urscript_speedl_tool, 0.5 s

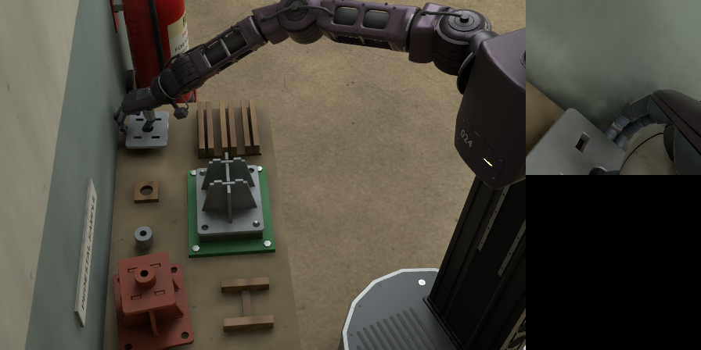R -276 1059 1043, -21 98 0, -98 -21 -4, 26, tips 13 20 104, 20 58 105, 6 59 104, -8 34 53, -18 33 48. Base. Camera 1088, 1 76 65, 100 -1 0

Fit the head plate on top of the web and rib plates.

speedl(in_tool([0.065, -0.028, -0.139, 0.02, 0.00, -0.02]), a=5)
rq_move(218)
set_thumb([0.000, 0.002, 0.001])
set_index([-0.002, -0.003, -0.001])
set_middle([0.000, -0.001, 0.000])
set_ring([0.000, 0.000, -0.007])
set_little([-0.001, 0.000, -0.007])
set_base([0.000, 0.000, 0.000])
